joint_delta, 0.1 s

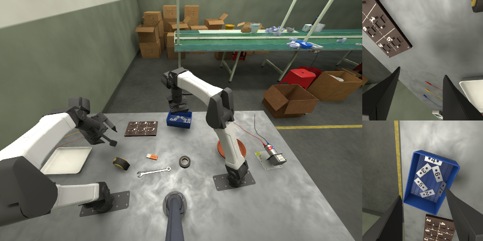R joints 31 36 53 80 98 -67, 474 -123 145, 23 -3 -97, -97 -13 -22, 75. L joints -5 -16 121 48 88 34, 337 297 120, 45 2 -89, -56 78 -27, 75. Camera -82 -13 644, 66 -11 -74, -16 -99 0

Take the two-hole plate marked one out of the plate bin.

R508510492505507400500
